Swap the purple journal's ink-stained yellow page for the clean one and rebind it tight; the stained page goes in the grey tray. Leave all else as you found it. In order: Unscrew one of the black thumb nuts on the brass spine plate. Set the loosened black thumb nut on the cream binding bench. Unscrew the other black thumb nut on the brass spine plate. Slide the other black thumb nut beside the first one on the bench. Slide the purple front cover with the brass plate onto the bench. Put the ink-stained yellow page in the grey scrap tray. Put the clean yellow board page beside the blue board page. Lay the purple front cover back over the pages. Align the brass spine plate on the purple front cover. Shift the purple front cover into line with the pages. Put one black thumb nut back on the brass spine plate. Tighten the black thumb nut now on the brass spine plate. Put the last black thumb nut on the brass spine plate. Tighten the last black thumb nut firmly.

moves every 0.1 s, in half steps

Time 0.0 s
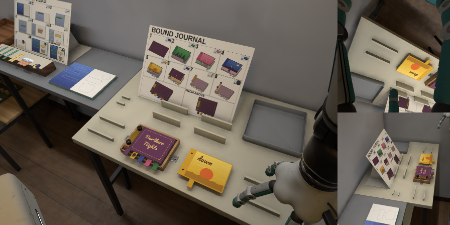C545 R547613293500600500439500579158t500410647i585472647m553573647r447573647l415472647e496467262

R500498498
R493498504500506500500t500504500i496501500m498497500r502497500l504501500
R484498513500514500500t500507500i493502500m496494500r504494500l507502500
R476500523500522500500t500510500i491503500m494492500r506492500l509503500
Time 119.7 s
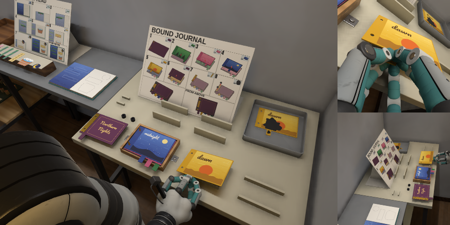C545 R505661338545525586580532449002t500490644i505499645m506508644r496507643l490497645e463545271

R457454519518498497500r520472468l536511465
R431456534512498498500
R415470543
R407486547m479471467r519472469l536511466
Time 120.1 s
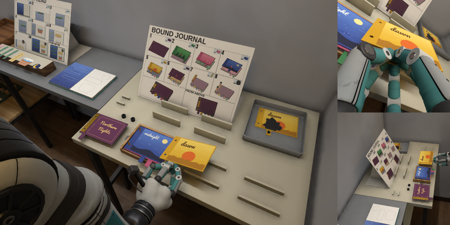C545 R490653346545518588581534452002t500490644i505498645m506508644r496507643l491498645e453542275

R405496547502500500500t500522484i469510469m479473471r518474473l534510470
R407502545t500517488i475509477m483478479r514479481l528508478
R418506539t500516489i475508478m484479480r513480482l527507479
R431506532
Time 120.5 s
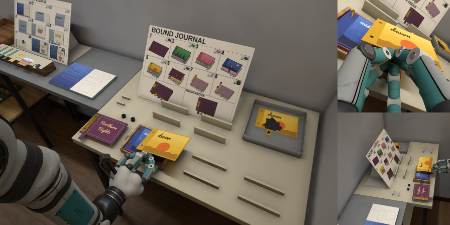C545 R471654356545518588581534452003t500489644i505498645m506508644r496507644l490497645e439542283

R451504522
R470504512
R487502505
hold
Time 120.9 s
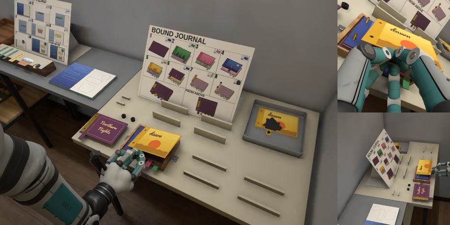C545 R465655358545518588581534452003t500489644i505498645m506508644r496507644l490497645e433544286

hold
hold
R498498500504498507500
R494498503509498515500
R489502508512498520500
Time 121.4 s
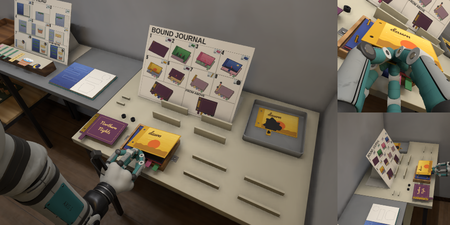C545 R465655359543518588579540454003t500489644i505498645m506508644r496507644l490497645e434544286

R482506512513498524500
R482508512510498518500
R487510509506498509500
hold
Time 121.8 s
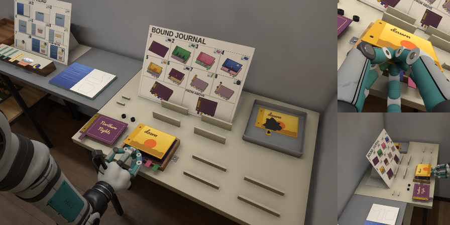C545 R462657362540517590574553458003t500489644i505498645m506508644r496507644l490497645e433546289

R498500498500500502500
R500504498
R500508498
R500512498t500518488m483479480l528506479
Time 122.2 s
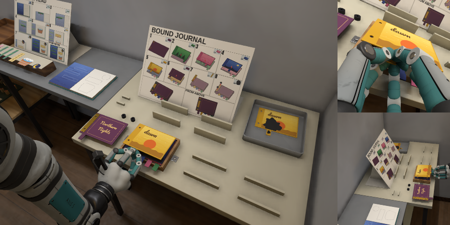C545 R461659362540517590573553458003t500489644i505498645m506508644r496507644l490497645e433547291

R500512498
R500512498498500500500
R500512498496500501500
R500510498494500503500
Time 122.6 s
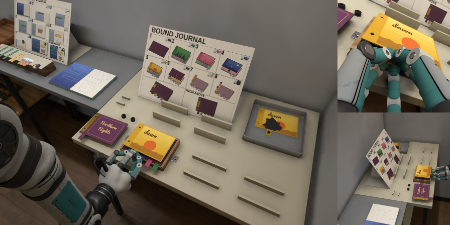C545 R461662362539518590573553457003t500489644i505498645m505508644r495507644l490497646e434549293

R500510498493500504500t500517488m485478480r514480481l528509478
R500506498491500504500
R499504496491500506500t500520486i472509474m482476476r516477477l531509474
R499502496493500505500
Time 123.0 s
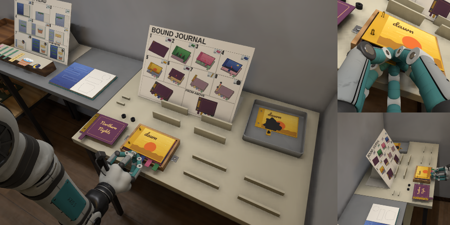C545 R461664362539525589571553454003t500489644i505498645m506508644r496507644l490497646e434548291

R502502498494500503500t500518488i474509477m483478479r514479480l529508477
Rt500517488i475509478m484479480r514480481l528508478
R500500498t500520486i472510474m482476476r516477477l531509474
Rt500522483i469511469m480473471r518474472l534510469
Rt500525481i466512465m478472468r520472469l537510465
Rt500519486i473510475m482477477r516478477l530508475
Rt500507496i490504493m494491494r506492494l511503493
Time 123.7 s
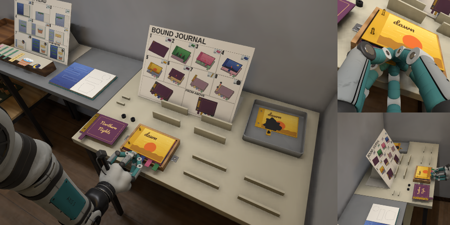C545 R461664362539527588571553453003t500489644i506498645m506508644r496507644l490497646e433547290

Rt500499500i501500500m501500500r500501500l499500500
hold
Rt500500499m500501499r500500499
Rt500500499i500499499r500500499l501500499
Rt500498499i502499499m500503500r499501499l499499499
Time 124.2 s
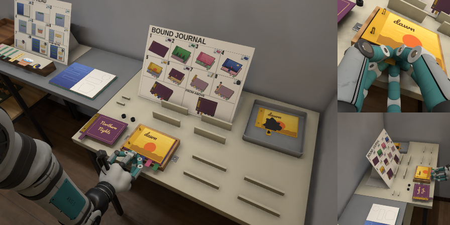C545 R461664362538528588571553453008t500486645i508497645m508508644r494509644l487497646e433547290

Rt500499500i503499500m500504501r499501500l498499499
Rt500501500i503499500m500505501r499501500
Rt500501500
R499498496i502500500m500505501r499501500l499499500
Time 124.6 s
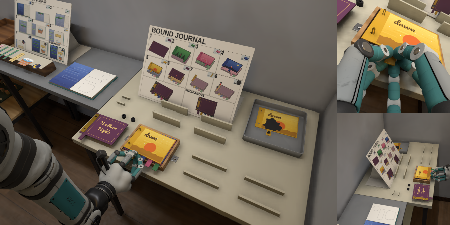C545 R461664362538528588571553453010t500486645i511496645m509510644r493510644l485496646e433547290

R496498489t500496501i508498501m502509502r496506501l495498500
R490496480t500495501i509497501m504510502r494507502
R484496472496500499500t500495502m504511503l496498501
R476494472492500500500t500497501i505499501m503509502r495505502
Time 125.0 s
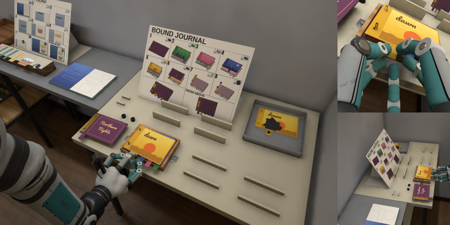C545 R459664358538529587571551452025t500481646i519494646m514518646r488516646l481494646e432545289

R455490487484498499500t500498501m501507502r499502501
R432490505477498496500m499501501
R409490526475498497500i500500501m499496499
R396492541475498499500m499495499r500499500
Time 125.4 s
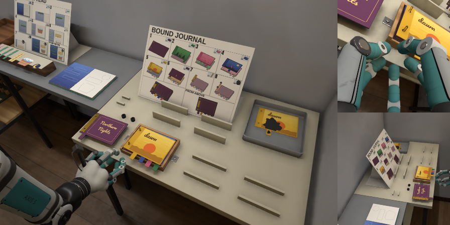C545 R443663361538543582573541445028t500479647i521494647m513520647r488518646l480494646e421539282

R390492550477498498500i499500500m499496499
R390494552479498498500
R392496552480498500500
R400496550480498500500
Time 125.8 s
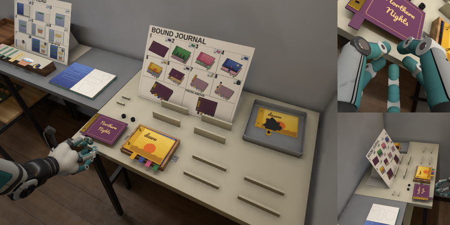C545 R419662372538554575574531440026t500479647i520494647m513518646r487517646l480494646e408538279

R415496545484498499500
R432498538487498498500
R456498525490498500500
R474498515
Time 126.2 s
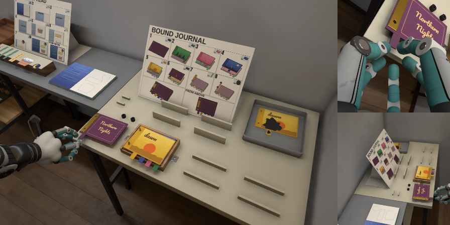C545 R406662379538561570575525438026t500479647i520494647m513517646r487517646l480494646e402540281

R489496506498500500500
R498498500498500500500
hold
hold
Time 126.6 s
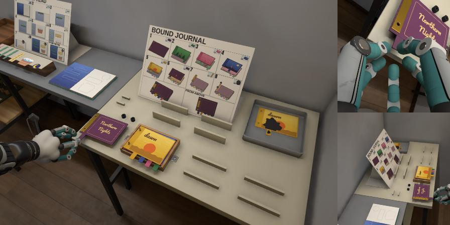C545 R405662380537562569575524438026t500479647i520494647m513517646r487517646l480494646e402540281

hold
hold
R502498500
hold
R502498500
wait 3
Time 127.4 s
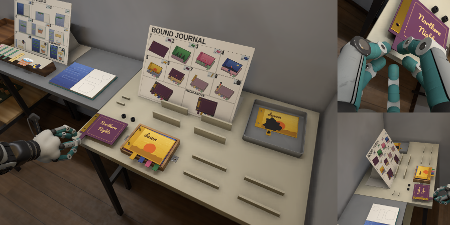C545 R405662380537562569575524438026t500479647i520494647m513517646r487517646l480494646e402541281

R504504501
R510508508500498500500
R515514515498494502500
R516516521496494503500
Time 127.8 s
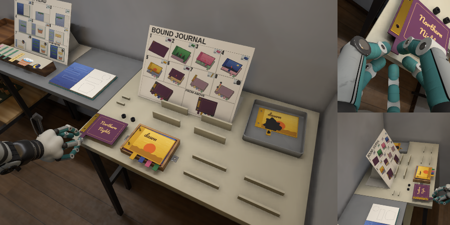C545 R407664382536562570576524439026t500479647i520494647m513517646r487517646l480494646e403542283

R516512521496496503500
R512504518498496500500
R509500515
R506498511t500502500i498500500m499499500r501499500l501500500
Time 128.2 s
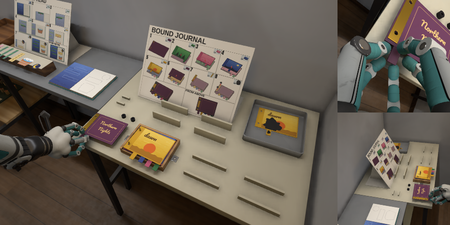C545 R409666387534564569577523441026t500479647i520494647m513517646r488517646l480494646e404543286

R503498506t500505500i495501500m497496500r503497500l505501500
Rt500505500
Rt500505500i495502500m497496500r503496500l505502500
Rt500505500i495502500m497496500r503496500l505502500
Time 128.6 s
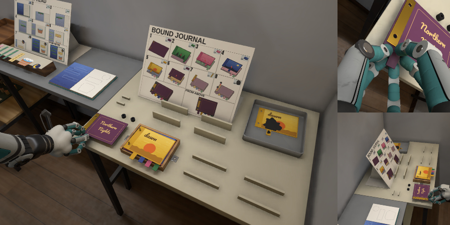C545 R410666388534564569577524441017t500485647i515495647m510514647r490514647l484495647e405544286

Rt500505500i495502500m497496500r503496500l505502500
Rt500501500i494502500m500499500r500499500l503501500
Rt500500499i494502499l500500499
Ri493502501m500500499
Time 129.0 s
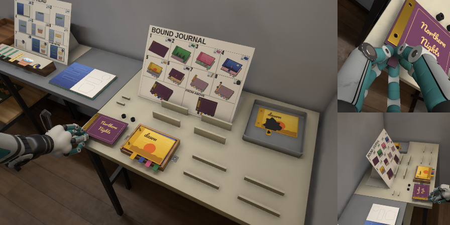C545 R410666388534564569577524441015t500486647i510497647m510513648r491513647l486495648e405544286

Rt500502499i493502502m498498499r502498499l503501499
Rt500514493i483505487m489485489r511485489l519506489
Rt500523485i471509471m481474477r520474476l533511475
Rt500527480i465511461m478470469r524469467l539512466
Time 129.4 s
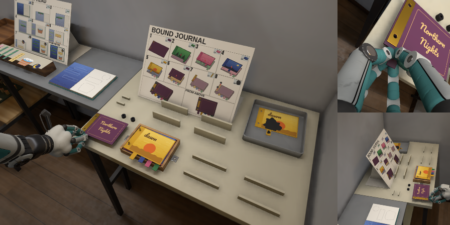C545 R410666388534563570577524441008t500490645i507499647m507510645r491511646l487497647e405544286

Rt500525481i466510465m479472471r523471469l537510467
Rt500526479i464511462m478469467r524469465l540510463
Rt500526480
hold
Rl539509463
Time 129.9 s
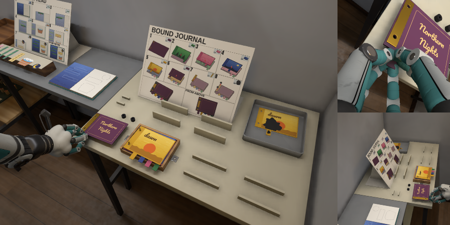C545 R410666388534562570577524441007t500491644i506499646m507510645r491510646l488498647e404544286

R501504496500500500500
R501504496504500499500
R501502496507498496500r525470466
R501500496513498493500
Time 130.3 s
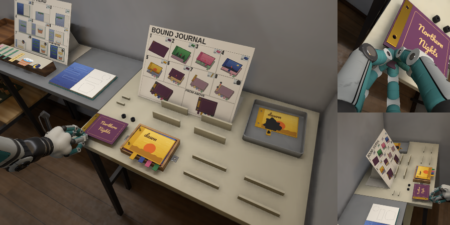C545 R410666388535559573578525442007t500491644i506499646m507510645r492510646l488498646e404545287

R501498494518500490500
R501498494522500489500i465510464r524471467l539508465
R499496496524500489500
R499494496526500489500
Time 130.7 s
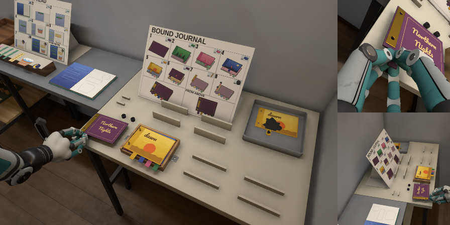C545 R410665387539543581580528447006t500491645i505500645m507510645r493509645l490498646e401548290

R499490496526500487500
R501484496524502489500m477470467r522472469l537508467
R509470492523504491500
R518458486519506494500
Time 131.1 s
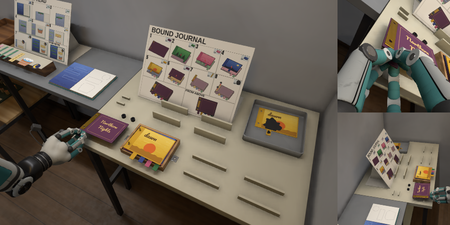C545 R411661387543525587581531451005t500490645i505500645m507509645r494509645l491498645e398552293

R536458477516506497500
R553462467510504500500
R566470461506502499500
R571476457
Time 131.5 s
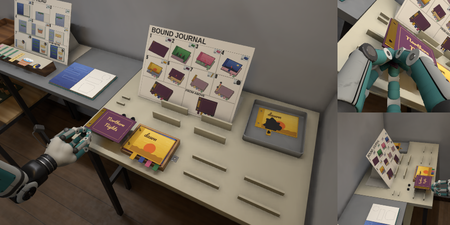C545 R421653380546517587580534451005t500490645i505500645m507509645r494509644l491498645e403547290

R575484455t501527479r521473471l536507468
R577488454
R577492454
R575496455
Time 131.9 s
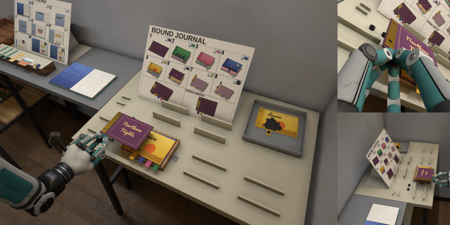C545 R437651371546517587580534451005t500490645i505500645m507509645r494509645l491497645e413543286

R571498455
R565498459
R556500464t501527478m478469466l536506468
R549500470
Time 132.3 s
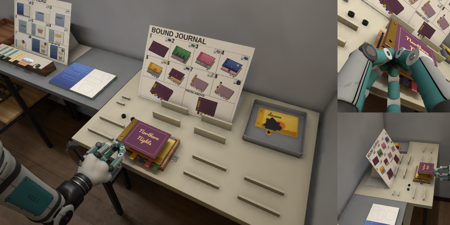C545 R451651363546517587580534451005t500490645i505499645m507509645r494509645l491497645e422541285

R538500476
R527500482500502500500t501527478m477470467r521473472
R520498486t501528478
R516498489t501528478
